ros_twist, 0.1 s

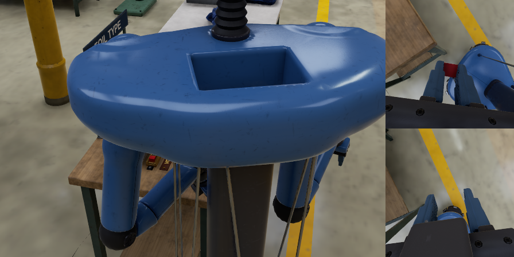R 350 -446 167, 30 -25 -92, -59 -80 3, 45. L 290 -11 97, 27 -29 -92, -90 -43 -13, 21. Base. Camera -843 177 1171, 82 -9 -57, -12 -99 -2

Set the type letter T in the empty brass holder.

right_twist: {linear: {x: 0.000, y: 0.000, z: 0.000}, angular: {x: 0.00, y: 0.00, z: 0.00}}
right_gripper: {position: 0.045}
left_twist: {linear: {x: 0.000, y: 0.000, z: 0.000}, angular: {x: 0.00, y: 0.00, z: 0.00}}
left_gripper: {position: 0.000}
cmd_vel: {linear: {x: 0.003, y: -0.120}, angular: {z: 0.12}}
